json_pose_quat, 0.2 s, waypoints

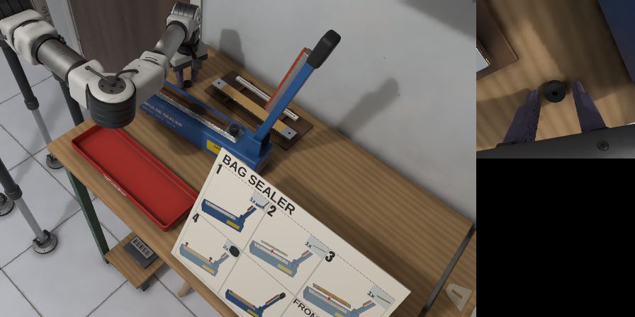R 515 306 826, 0 1 -100, -34 -94 -1, 38. Base. Camera 1092 -437 1725, -26 53 -81, 83 55 9
{"arm": {"position": [0.515, 0.306, 0.826], "rotation": [0.003, -0.985, 0.174, 0.000], "gripper": 0.038}, "base": [0.000, 0.000, 0.000]}

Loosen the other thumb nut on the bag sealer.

{"arm": {"position": [0.537, 0.298, 0.859], "rotation": [0.004, -0.974, 0.226, -0.001], "gripper": 0.046}}
